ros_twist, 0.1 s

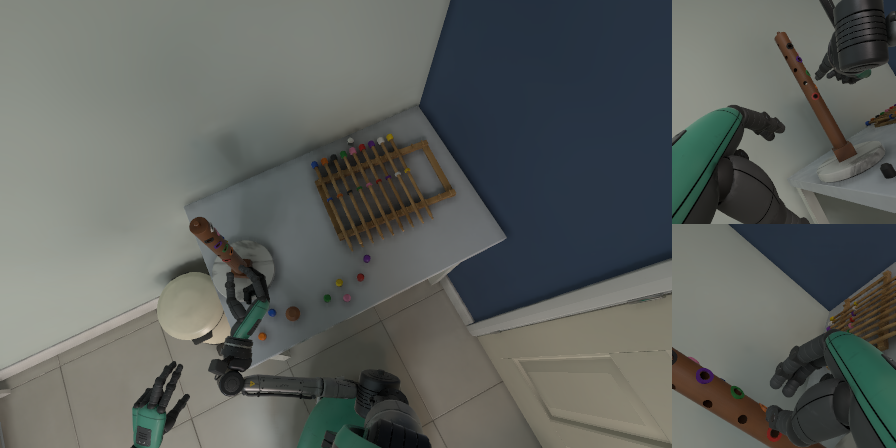R 454 -424 223, 73 -68 2, -68 -73 5, 15, tips 15 32 124, 24 62 125, 6 62 125, -10 40 66, -21 39 60. L 507 -160 106, 3 -82 -57, -16 55 -82, 96, tips 15 12 123, 23 -106 124, 6 -106 125, -10 -40 67, -22 -39 60. Base. Camera 175 -320 1079, 13 -32 -94, -94 -34 -1

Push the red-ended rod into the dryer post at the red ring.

right_twist: {linear: {x: 0.000, y: 0.000, z: 0.000}, angular: {x: 0.00, y: 0.00, z: 0.00}}
right_gripper: {position: 0.015}
right_thumb: {thumb_x: 0.000, thumb_y: 0.000, thumb_z: 0.000}
right_index: {index_x: 0.000, index_y: 0.000, index_z: 0.000}
right_middle: {middle_x: 0.000, middle_y: 0.000, middle_z: 0.000}
right_ring: {ring_x: 0.000, ring_y: 0.000, ring_z: 0.000}
right_little: {little_x: 0.000, little_y: 0.000, little_z: 0.000}
left_twist: {linear: {x: 0.000, y: 0.000, z: 0.000}, angular: {x: 0.00, y: 0.00, z: 0.00}}
left_gripper: {position: 0.096}
left_thumb: {thumb_x: 0.000, thumb_y: 0.000, thumb_z: 0.000}
left_index: {index_x: 0.000, index_y: 0.000, index_z: 0.000}
left_middle: {middle_x: 0.000, middle_y: 0.000, middle_z: 0.000}
left_ring: {ring_x: 0.000, ring_y: 0.000, ring_z: 0.000}
left_little: {little_x: 0.000, little_y: 0.000, little_z: 0.000}
cmd_vel: {linear: {x: -0.011, y: -0.020}, angular: {z: 0.00}}
